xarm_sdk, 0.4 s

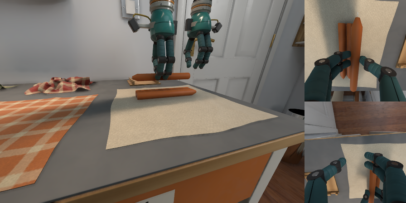R 560 -256 268, 1 0 -100, -100 -5 -1, 40, tips 0 -29 145, 12 28 146, -12 28 146. L 499 -111 241, 3 0 -100, 100 6 3, 16, tips 0 17 145, 12 -16 146, -12 -16 146. Base. Head -12 20. Camera 180 -20 275, 92 -20 -34, -21 -98 0
right.set_servo_cartesian([559.6, -255.8, 268.5, -179.6, 0.2, -87.1])
right.set_gripper_position(270)
right.move_thumb(0.0, -29.0, 145.2)
right.move_index(11.5, 28.3, 146.4)
right.move_middle(-11.5, 28.0, 146.3)
left.set_servo_cartesian([498.9, -110.6, 241.4, 178.1, 0.2, 93.2])
left.set_gripper_position(106)
left.move_thumb(0.0, 16.6, 145.3)
left.move_index(11.5, -16.3, 146.3)
left.move_middle(-11.5, -16.3, 146.3)
base.move(0.0, 0.0, 0.0)
head.move(-12.1, 20.1)

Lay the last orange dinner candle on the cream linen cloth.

right.set_servo_cartesian([559.6, -255.9, 267.9, -179.7, 0.2, -87.1])
right.set_gripper_position(268)
right.move_thumb(0.0, -28.9, 145.3)
right.move_index(11.5, 27.9, 146.4)
right.move_middle(-11.5, 27.7, 146.4)
left.set_servo_cartesian([477.2, -125.3, 233.8, 180.0, 0.4, 93.5])
left.set_gripper_position(6)
left.move_thumb(0.0, 5.7, 141.2)
left.move_index(11.5, -9.1, 144.2)
left.move_middle(-11.5, -9.1, 144.2)
head.move(-12.0, 20.1)
